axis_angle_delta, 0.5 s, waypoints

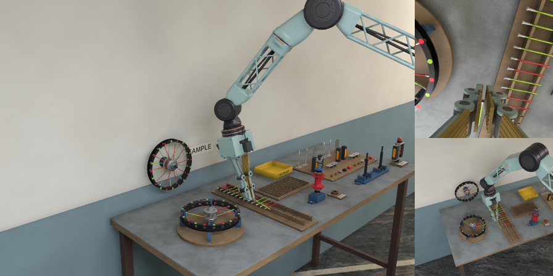R 832 -158 85, -25 10 -96, -57 -82 6, 5. Base. Camera 802 1319 733, 12 -95 -28, -99 -12 0

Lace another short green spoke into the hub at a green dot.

position: 2.7 -4.2 0.1; rotation: 0.08 -0.06 -1.00 51.6; gripper: 0.0
